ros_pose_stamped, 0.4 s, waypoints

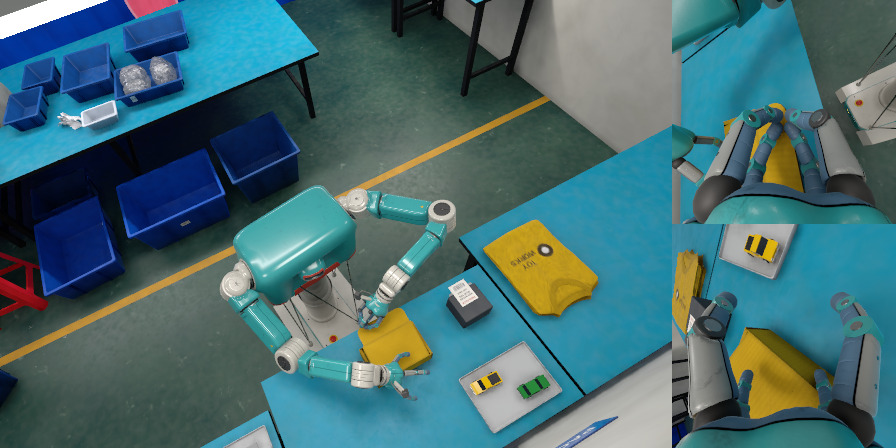R 636 43 106, 31 64 -70, -41 -58 -71, 121, tips 0 -68 123, 68 0 123, 0 67 123, -68 0 123. L 414 20 145, 6 -72 -70, -97 -21 13, 8, tips 0 11 123, 11 0 123, 0 -11 123, -10 0 123. Base. Camera 819 -186 1522, -49 22 -84, 57 81 -12
right_pose: {position: {x: 0.6358, y: 0.0433, z: 0.1057}, orientation: {x: -0.885, y: 0.259, z: -0.065, w: 0.381}}
right_gripper: {position: 0.1214}
right_thumb: {thumb_x: 0.0000, thumb_y: -0.0681, thumb_z: 0.1234}
right_index: {index_x: 0.0676, index_y: 0.0000, index_z: 0.1230}
right_middle: {middle_x: 0.0000, middle_y: 0.0667, middle_z: 0.1234}
right_ring: {ring_x: -0.0676, ring_y: 0.0000, ring_z: 0.1231}
left_pose: {position: {x: 0.4141, y: 0.0202, z: 0.1452}, orientation: {x: 0.731, y: -0.560, z: 0.262, w: 0.289}}
left_gripper: {position: 0.0080}
left_thumb: {thumb_x: 0.0000, thumb_y: 0.0107, thumb_z: 0.1233}
left_index: {index_x: 0.0106, index_y: 0.0000, index_z: 0.1232}
left_middle: {middle_x: 0.0000, middle_y: -0.0107, middle_z: 0.1227}
left_ring: {ring_x: -0.0095, ring_y: 0.0000, ring_z: 0.1229}
base: {forward: 0.0000, left: 0.0000, turn_left: 0.000}

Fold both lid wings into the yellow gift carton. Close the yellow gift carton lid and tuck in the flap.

right_pose: {position: {x: 0.6357, y: 0.0438, z: 0.1056}, orientation: {x: -0.885, y: 0.261, z: -0.064, w: 0.380}}
right_gripper: {position: 0.1224}
right_thumb: {thumb_x: 0.0000, thumb_y: -0.0672, thumb_z: 0.1234}
right_index: {index_x: 0.0676, index_y: 0.0000, index_z: 0.1232}
right_middle: {middle_x: 0.0000, middle_y: 0.0676, middle_z: 0.1233}
right_ring: {ring_x: -0.0676, ring_y: 0.0000, ring_z: 0.1234}
left_pose: {position: {x: 0.4210, y: 0.0208, z: 0.1225}, orientation: {x: 0.628, y: -0.666, z: 0.340, w: 0.215}}
left_gripper: {position: 0.0082}
left_thumb: {thumb_x: 0.0000, thumb_y: 0.0103, thumb_z: 0.1232}
left_index: {index_x: 0.0109, index_y: 0.0000, index_z: 0.1234}
left_middle: {middle_x: 0.0000, middle_y: -0.0108, middle_z: 0.1228}
left_ring: {ring_x: -0.0145, ring_y: 0.0000, ring_z: 0.1249}
